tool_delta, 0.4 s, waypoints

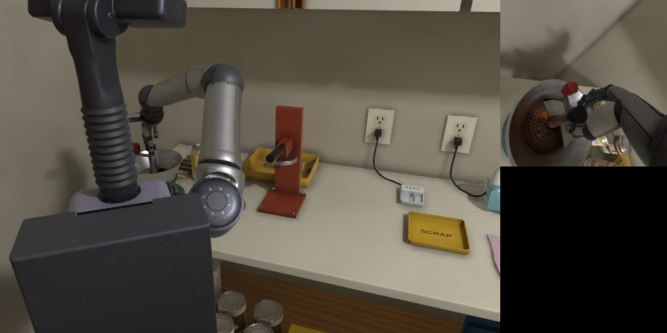R -313 488 1138, 1 100 -2, -35 2 94, 35, tips 13 16 105, 20 63 105, 6 63 105, -8 33 53. Base. Camera 671, -1 44 90, 100 2 0

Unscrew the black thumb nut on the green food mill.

R497502498498501630499t500500500i501499500m500500500r500500501 B500500500
